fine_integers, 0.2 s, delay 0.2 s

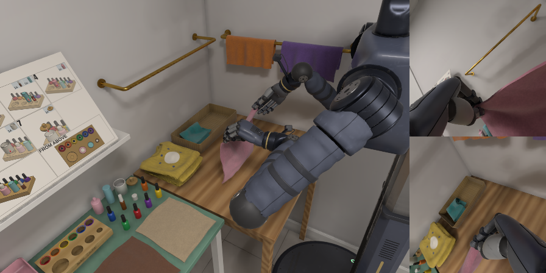R 433 -142 277, 57 61 -54, 33 -78 -53, 0, tips 12 48 123, 21 44 124, 4 54 128, -12 47 122, -28 49 109. L 453 72 266, 82 4 -58, -58 2 -82, 0, tips 14 -40 124, 21 -50 126, 3 -49 126, -13 -47 122, -27 -49 110. Base. Camera 95 819 858, 43 -70 -58, -88 -47 -8
43288,-14177,27691,-22985,-1503,-9138,0,1208,4752,12253,2104,4445,12354,375,5370,12838,-1237,4720,12197,-2768,4869,10922,45344,7241,26602,-16379,16279,-8018,0,1431,-3965,12441,2143,-5017,12562,294,-4852,12551,-1280,-4703,12184,-2721,-4894,10953,0,0,0

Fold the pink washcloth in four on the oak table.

42765,-14122,26173,-23207,-1182,-8370,0,2096,8365,9881,1795,2505,11221,564,3469,11854,-1234,4772,12190,-2763,4865,10922,44871,7304,25057,-16544,16441,-7871,0,2130,-8169,9961,1810,-2416,11190,566,-3511,11763,-1279,-4777,12183,-2712,-4937,10951,2,0,3
